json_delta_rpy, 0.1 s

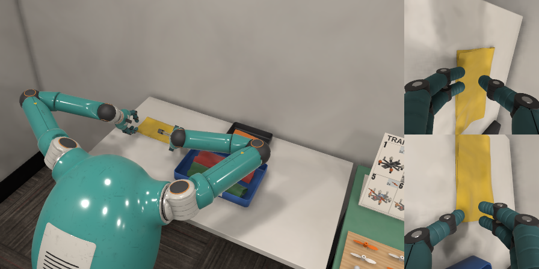R 518 14 64, 63 43 -65, 72 0 70, 19, tips 0 -18 146, 12 17 146, -12 17 147. L 522 219 65, 70 -6 -71, 71 0 70, 18, tips 0 18 145, 12 -17 147, -12 -17 147. Base. Camera -632 -590 1163, 71 29 -64, 42 -91 5

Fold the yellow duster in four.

{"right": {"position": {"x": 2.0, "y": 1.9, "z": 0.9}, "rotation": {"roll": -1.0, "pitch": 0.4, "yaw": 1.0}, "grip": 0.19, "thumb": {"thumb_x": 0.0, "thumb_y": -4.1, "thumb_z": 0.0}, "index": {"index_x": 0.0, "index_y": 3.3, "index_z": 0.9}, "middle": {"middle_x": 0.0, "middle_y": 4.1, "middle_z": 0.0}}, "left": {"position": {"x": -0.9, "y": 2.2, "z": 2.3}, "rotation": {"roll": -0.4, "pitch": 0.3, "yaw": 0.0}, "grip": 0.17, "thumb": {"thumb_x": 0.0, "thumb_y": 2.9, "thumb_z": 0.0}, "index": {"index_x": 0.0, "index_y": -2.9, "index_z": 0.0}, "middle": {"middle_x": 0.0, "middle_y": -2.9, "middle_z": 0.0}}}
